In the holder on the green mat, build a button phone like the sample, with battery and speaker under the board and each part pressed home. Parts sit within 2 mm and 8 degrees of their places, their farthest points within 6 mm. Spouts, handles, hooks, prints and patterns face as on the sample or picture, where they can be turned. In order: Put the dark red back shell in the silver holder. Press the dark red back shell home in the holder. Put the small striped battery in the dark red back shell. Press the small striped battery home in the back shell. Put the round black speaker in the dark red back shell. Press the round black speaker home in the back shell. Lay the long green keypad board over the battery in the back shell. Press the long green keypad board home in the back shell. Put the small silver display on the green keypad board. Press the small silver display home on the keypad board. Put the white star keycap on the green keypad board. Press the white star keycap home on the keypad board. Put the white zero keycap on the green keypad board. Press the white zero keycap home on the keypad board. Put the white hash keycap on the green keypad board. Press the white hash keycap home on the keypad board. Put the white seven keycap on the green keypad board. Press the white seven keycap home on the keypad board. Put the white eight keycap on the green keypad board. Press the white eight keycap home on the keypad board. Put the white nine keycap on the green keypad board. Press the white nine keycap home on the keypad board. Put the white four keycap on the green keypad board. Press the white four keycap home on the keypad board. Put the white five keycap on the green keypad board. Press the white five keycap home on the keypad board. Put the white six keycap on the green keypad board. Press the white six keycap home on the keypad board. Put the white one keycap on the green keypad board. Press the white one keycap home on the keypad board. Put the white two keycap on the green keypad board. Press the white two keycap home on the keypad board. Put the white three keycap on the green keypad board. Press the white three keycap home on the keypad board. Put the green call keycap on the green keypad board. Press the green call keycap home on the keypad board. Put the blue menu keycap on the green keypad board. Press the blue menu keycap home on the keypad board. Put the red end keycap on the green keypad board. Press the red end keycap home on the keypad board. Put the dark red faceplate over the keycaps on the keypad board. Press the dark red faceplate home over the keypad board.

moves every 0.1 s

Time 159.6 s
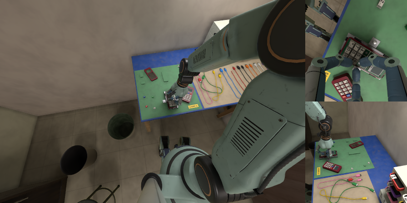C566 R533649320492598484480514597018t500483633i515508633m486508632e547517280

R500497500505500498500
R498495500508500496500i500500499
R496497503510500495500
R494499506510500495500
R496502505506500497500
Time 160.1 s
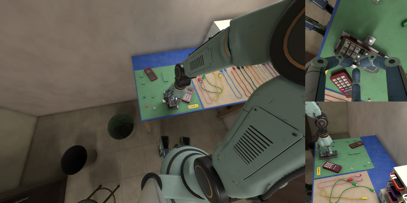C566 R531648322499600498480502598018t500483633i515508632m486508632e545514275

R499505503
R501509501
R500510500
hold
hold
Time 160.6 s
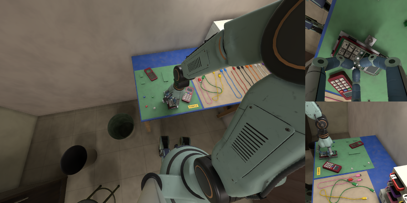C566 R531651322500600499480501598016t500486628i515508632m486508632e545515277

R500505501t500496505
Rt500496506
Rt500495507
Rt500492507i502501500m497501500
R500501501t500488508i504503500m495503500
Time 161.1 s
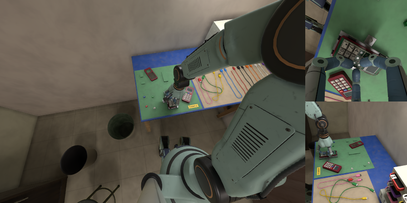C566 R531650323500600499480501598018t500485629i516509632m484509632e545515277

R500493501t500486508
R498487497t500487507
R496485492t500493503
R495490490t500503497
R494500490t500507496
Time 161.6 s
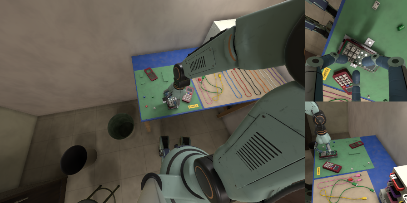C566 R530645320500600500480500598031t500473635i519511632m481511632e546512271

R496504493
R498503497
Rt500501499
R500500500
hold
R500497500
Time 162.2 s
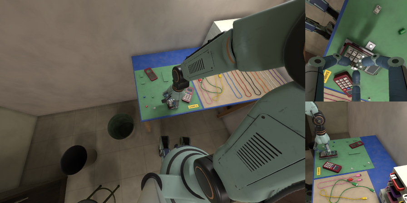C566 R529646318500600500480500598028t500478633i519511632m481511632e545512271

R500493499
R502494492
R503499484
R503503484
R502506491
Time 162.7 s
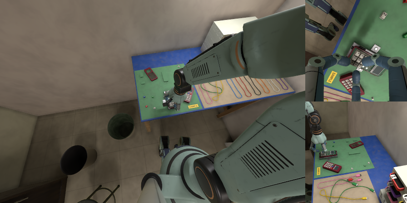C566 R530645313500600500480500598028t500478632i519511632m481511632e546510266

R501506497
R500503499
hold
hold
R500499501t500501500i499499500m501499500
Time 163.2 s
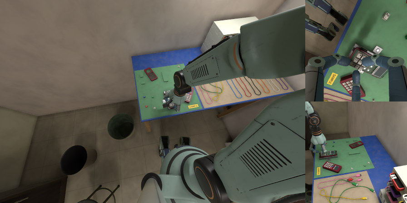C566 R530646312500600500480500598028t500478633i519511632m481511632e546510267

R501495506500501500500t500501499i498499499m502499499
R503492514500503500500t500502499i497498499m503498499
R507495531500505500500t500501500i499499500m501499500
R511501548500508500500t500501499i498499499m502499499
R514505560500509500500t500500501i499500500m501500500
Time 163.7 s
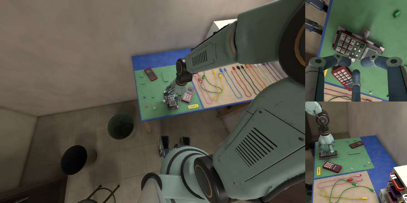C566 R533644328500600499490501599023t500480631i516510631m483510631e546513273

R515506564500510500500t500501500i498499500m502499500
R515507566501510499500t500500501i501500501m499500501
R515507565501510499500
R515507567501511500500
R514507565501510500500
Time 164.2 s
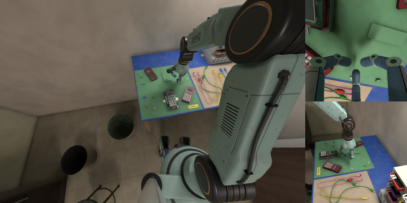C566 R541648364500600499509501600023t500480633i517509632m483510632e547528295

R514507564501510500500
R515507563501510500500
R513507556501509499500
R510507546502507499500
R506508531502505500500
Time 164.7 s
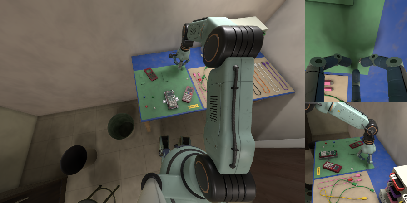C566 R548652393500600499525501597023t500480633i517509632m483510632e550551314

R503508516
R501505506501501500500
R500501502
hold
hold
R500505500t500505500i496498500m504498500
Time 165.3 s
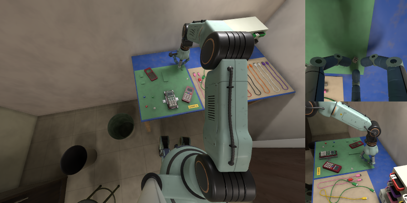C566 R549654396500600500526500596023t500480633i517509632m483510632e550556316

R500509500
R500508500t500505500i496498500m504498500
R500504500t500504500i496498500m504498500
Rt500504500i496498500m504498500
Rt500504500i496498500m504498500
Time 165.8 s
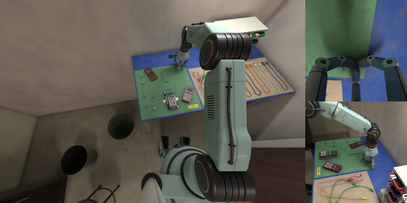C566 R549657396500600500526500596010t500487633i511506633m489507632e550557317

Rt500504500i496498500m504498500
Rt500499500i500499500m502499500
Rt500501498i497498497m503498497
Rt500502498
R500500499t500503498i496498497m503498497
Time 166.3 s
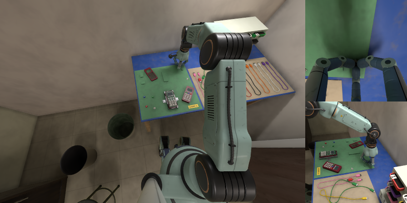C566 R549657396500600500526500596007t500488632i510505633m490505633e550557317

R499495496t500505497i494497496m506497496
R496490490499499500500
R491488474498495502500
R487491458498492503500
R483492447497491504500
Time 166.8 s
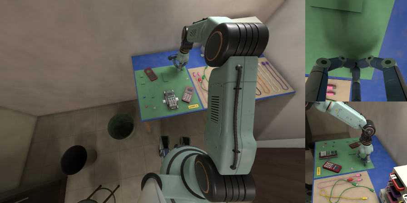C566 R545653385498600498520502598007t500489632i510506633m490506632e549546311

R481493441496490504500
R480494440495489504500
R480494440495489504500
R481494441495490504500
R481494440495489503500
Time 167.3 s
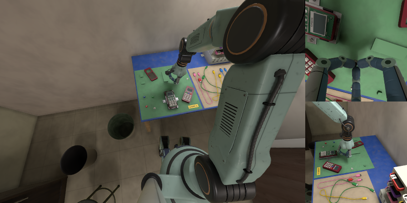C566 R535649353492599490500510600007t500489632i510506633m490506632e547528295

R481495441494489503500
R481495444494490503500
R483496450495491503500
R487498461496493502500
R492502475497496501500
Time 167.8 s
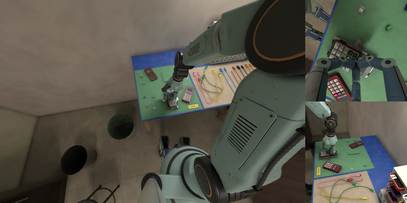C566 R526647324490598481483517597007t500489632i510506633m490506632e545518282

R495505486498497501500
R498503495
R499501499499500500500
hold
hold
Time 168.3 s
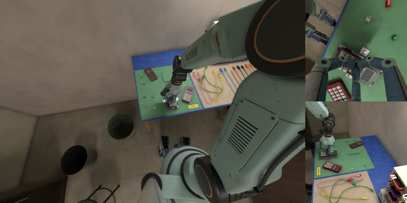C566 R524648320490597479480519596007t500489632i510506633m490506632e544518282

R500503500
R501505500
R501504502
R502501503
R501500502503500499500
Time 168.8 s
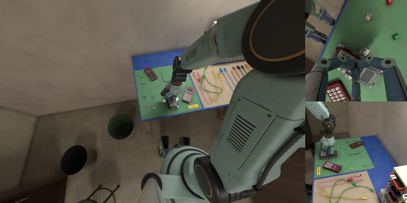C566 R525649321490597479480519596007t500489632i510506633m490506632e544519283

R500500500506500498500
R500501500504500498500
hold
Ri493496495
hold
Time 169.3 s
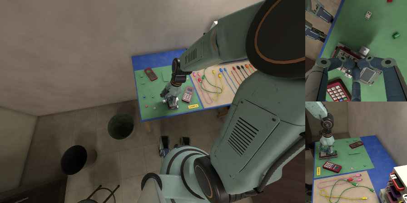C566 R525650321492598484481514597007t500488633i510506633m491506632e544518281

hold
hold
Rt500503498i496498497m503498497
R500500501t500501500i499500500m501500500
Rt500498500i502501500m498501500
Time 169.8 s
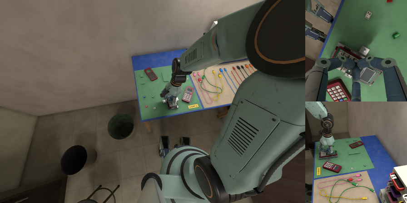C566 R525649321492598484481514597007t500488633i510506633m491506632e544518281

Rt500496500i504502500m496502500
Rt500495500i505503500m495503500
Ri503502500
hold
hold
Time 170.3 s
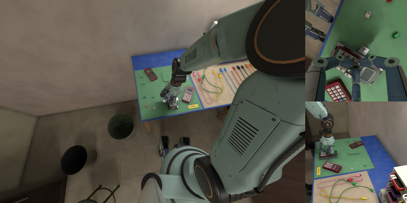C566 R525650321492598484481514597017t500483633i515508633m486508632e544518281

R500499500502500499500
R499496500506500497500
R498495501509500495500
R496498504510500495500
R495501507509500496500
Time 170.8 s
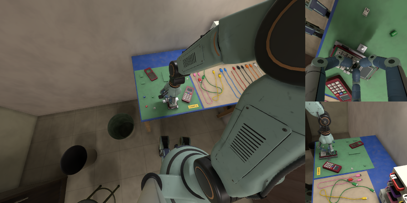C566 R524648323498600496481504598018t500483633i515508633m485509632e543515277

R497503505
R499506502
R500509501
R500509500
R500507501
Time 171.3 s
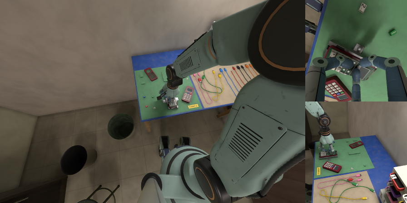C566 R523650324500600500481500598016t500485629i515508633m485509632e542516278

Rt500496505
Rt500495506
Rt500495507m499500501
R500502500t500490507i503502500m496502501
R500495500t500489508
R498490499t500489507
